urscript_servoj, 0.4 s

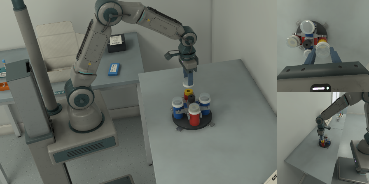R joints 0 23 -5 103 3 53 -3, 547 -29 1018, 0 0 -100, 5 100 0, 44. Torso joints 535. Base. Camera 30 -1281 1976, 17 78 -60, 95 -30 -11
servoj([-0.0029, 0.4052, -0.0809, 1.8045, 0.0443, 0.9336, -0.0470])
rq_move(154)
set_torso([0.535])
set_base([0.000, 0.000, 0.0000])

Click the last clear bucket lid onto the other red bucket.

servoj([0.0004, 0.4175, -0.0804, 1.8150, 0.0430, 0.9155, -0.0537])
rq_move(177)
set_base([0.000, 0.000, -0.0003])
